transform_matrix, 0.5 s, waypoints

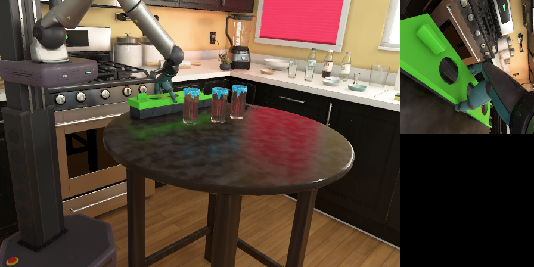R 404 301 970, 13 36 -92, -93 37 1, 84, tips 15 -4 125, 24 96 125, 6 96 125, -10 43 56, -22 42 51. Base. Camera 1111 -949 1308, -37 87 -33, 91 41 6
matrix: -0.350 -0.928 0.131 0.404 -0.856 0.373 0.358 0.301 -0.381 0.013 -0.924 0.970; gripper: 0.084; thumb: 0.015 -0.004 0.125; index: 0.024 0.096 0.125; middle: 0.006 0.096 0.125; ring: -0.010 0.043 0.056; little: -0.022 0.042 0.051
base: 0.000 0.000 0.000

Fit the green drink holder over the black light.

matrix: -0.350 -0.928 0.132 0.404 -0.856 0.373 0.358 0.300 -0.381 0.013 -0.924 0.956; gripper: 0.070; thumb: 0.016 0.026 0.126; index: 0.024 0.082 0.127; middle: 0.006 0.079 0.124; ring: -0.011 0.043 0.056
